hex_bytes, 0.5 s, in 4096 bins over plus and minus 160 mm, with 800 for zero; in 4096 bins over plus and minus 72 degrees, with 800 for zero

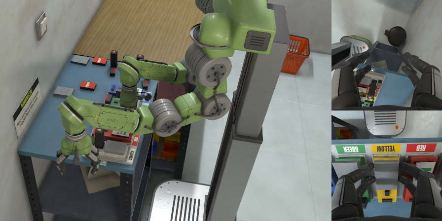R -54 1182 1254, 0 100 0, -14 0 -99, 54, tips 19 -35 146, 18 35 146, -18 34 146, -18 -35 146. L -194 1062 871, 0 100 0, -99 0 -13, 76, tips 18 46 146, 18 -46 147, -18 -46 147, -18 46 147. Base. Camera 1226, 6 67 74, 100 -9 0

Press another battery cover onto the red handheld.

5EC71367F8008008008398007E380080081E80080082C8008007E3800800800800800800800642800800800800800800800800800800800800800800800
